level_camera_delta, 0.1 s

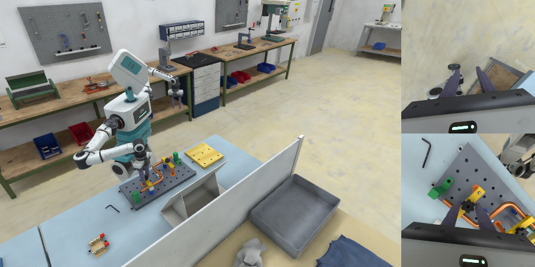R -364 1026 1030, 0 100 0, 26 0 96, 46. L -235 964 1875, 0 100 0, 99 0 -15, 50. Base. Camera 1147, -1 56 83, 100 2 0

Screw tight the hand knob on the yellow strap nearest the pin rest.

R500500500500499500479 B500500500
